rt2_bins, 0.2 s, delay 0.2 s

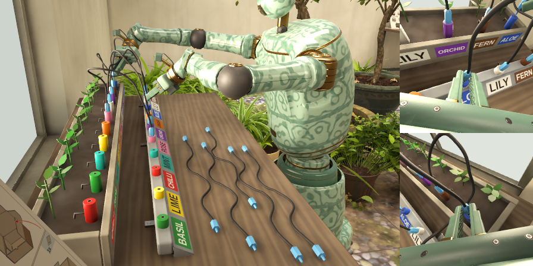R 774 -225 136, 49 60 -63, 77 -64 -1, 13. L 647 -12 87, 67 -38 -63, -50 -87 0, 13. Base. Camera 689 1224 437, -17 -91 -37, -98 18 1

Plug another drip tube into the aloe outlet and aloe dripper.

0 128 128 123 127 128 128 254 128 128 123 128 130 128 254 128 128 128
